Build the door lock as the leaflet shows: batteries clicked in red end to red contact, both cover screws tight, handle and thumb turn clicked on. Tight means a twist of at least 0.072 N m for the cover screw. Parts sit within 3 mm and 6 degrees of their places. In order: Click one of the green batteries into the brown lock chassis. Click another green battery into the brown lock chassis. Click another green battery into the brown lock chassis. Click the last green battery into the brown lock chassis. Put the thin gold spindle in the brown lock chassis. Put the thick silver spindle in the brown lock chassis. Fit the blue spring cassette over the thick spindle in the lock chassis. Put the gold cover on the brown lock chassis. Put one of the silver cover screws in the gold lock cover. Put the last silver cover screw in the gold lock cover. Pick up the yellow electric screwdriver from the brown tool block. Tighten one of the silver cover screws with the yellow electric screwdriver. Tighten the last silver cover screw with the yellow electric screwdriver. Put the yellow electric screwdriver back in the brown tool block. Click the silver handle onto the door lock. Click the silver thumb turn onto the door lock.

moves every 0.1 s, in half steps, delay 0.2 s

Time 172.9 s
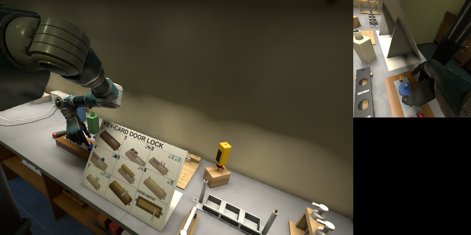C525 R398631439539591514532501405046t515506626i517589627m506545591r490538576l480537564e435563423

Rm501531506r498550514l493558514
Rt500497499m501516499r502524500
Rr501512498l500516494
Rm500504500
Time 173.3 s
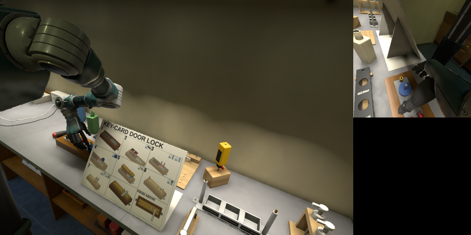C525 R398631439539591514532501405096t515488623i521602625m504601626r486598623l472594607e435563423

Rl500504498
hold
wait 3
R504494502497494499500t500507502i500501500m500498500r500498500l500499501
R511488510493484500500t500510502i500498500m500495500r500495500l500497502
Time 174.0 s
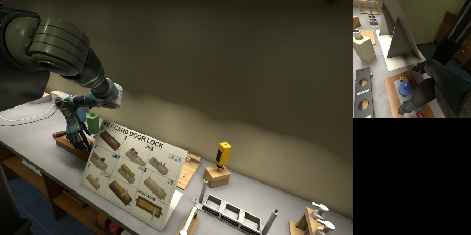C525 R398631439539591514532501405096t515488623i521602626m504606625r487607622l472604602e435563423

R517482515488476500500r500495500
R519480519487472501500t500504500i500496500m500495500r500495500l500496502e505472518
R521478522487468501500i500497500m500495500r500495500l500496502e506462525
R522476524485466503500t500499500i500501500m500499500r500496500e506460525
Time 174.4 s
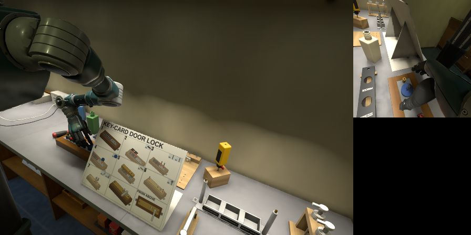C525 R400629441538592514542496409089t515497625i521600626m504602625r487602622l472602604e436560425

R524476523484466501500t500505501i500498500m500499500e507462522
R524478523484466501500t500501500i500499500m500498500l500501499e509466518
R525480524487466501500t500503500i500499500m500499500l501500500e511470514
R525484524487466501500t500506500i500498500m500497500
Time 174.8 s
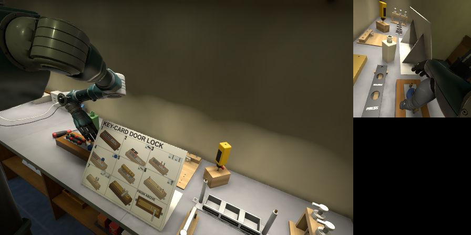C525 R405625447533594512563488423086t515498625i521598626m504599625r487597622l472598606e438552430

R525488524487466501500t500498500i500500499m500499500l500499501
R526490526488466503500e509458518
R526492526488466503500t500495499i500501500e514452517
R527494528488466503500
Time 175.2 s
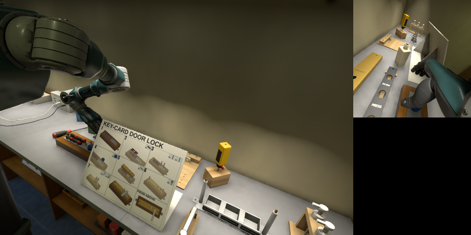C525 R410621452528595511581482444078t515502625i521595626m504596625r487597622l472598606e441546432

R529496527489464502500
R529496527489464502500
R527498528489464502500
R527500528489466502500
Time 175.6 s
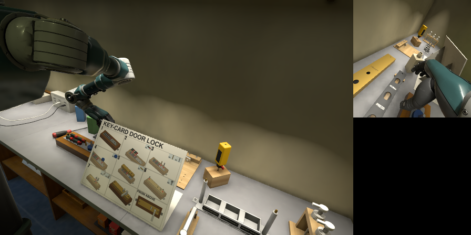C525 R417620459523597509594480473084t515497624i521596626m504596625r487597622l472597606e446536436

R527498528491466504500e534486497
R529498527491464504500e540484496
R528500525491464504500
R526500526492464503500
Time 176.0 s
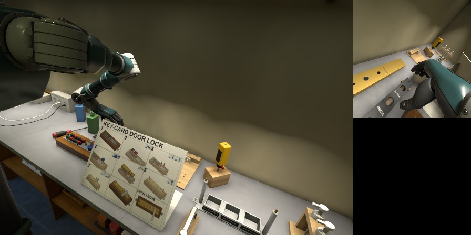C525 R423620465519598507598481497084t515497624i521596626m504596625r487597622l472597606e450533436

R527502528493464504500e543494489
R525506524492464505500e552510481
R527510523493464504500e544506484
R525512524494464506500
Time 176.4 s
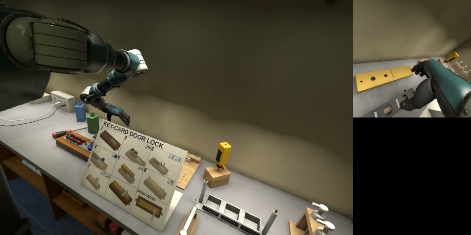C525 R429621471514599505596485525084t515497624i521596626m504596625r487597622l472597606e458530435

R522514524494464506500
R521516522494464506500
R523520521496462505500
R523522521496462505500
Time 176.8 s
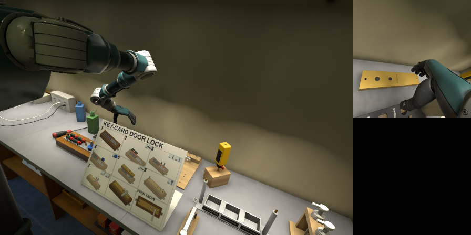C525 R435623476509600503586491551084t515497624i521596626m504596625r487597622l472597606e467529431

R522524519496464505500
R520524520497466507500
R519522519497466507500
R517518515498470504500e525508484
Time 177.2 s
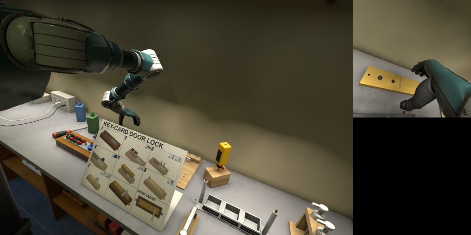C525 R440629481504600501568496573084t515497624i521596626m504596625r487597622l472597606e474527429

R512514511499478503500e522514483
R507510507499486503500e520518483
Re509508492
R499500498501498502500
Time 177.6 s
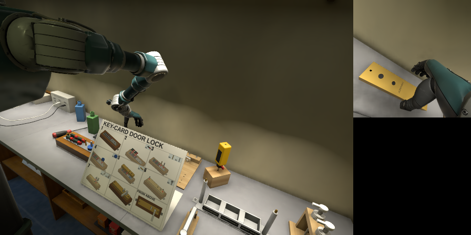C525 R444633485501600500550500586084t515497624i521596626m504596625r487597622l472597606e479529426

hold
hold
R499518498
R498538497501502497500
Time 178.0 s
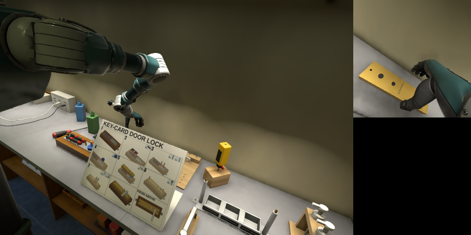C525 R444634486499600500547500588084t515497624i521596626m504596625r487597622l472597606e480530424

R498548497
R496550498
R496546498
R496538498
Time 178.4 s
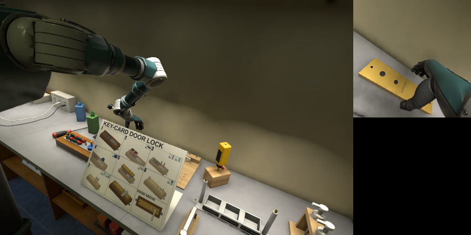C525 R444642486501600500548500588084t515497624i521596626m504596625r487597622l472597606e476537425

R499530498
R499526498
R499514498
hold
